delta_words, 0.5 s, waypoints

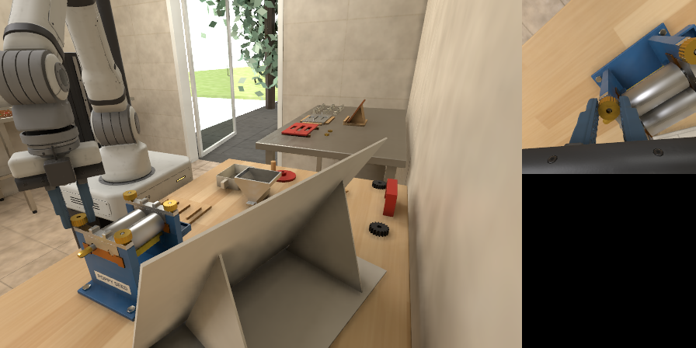R -316 245 399, 0 100 0, 84 0 54, 24. Base. Camera 1245, -1 39 92, 100 2 0

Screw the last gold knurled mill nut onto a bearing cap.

R down 2 cw 4 open 15 B500500500
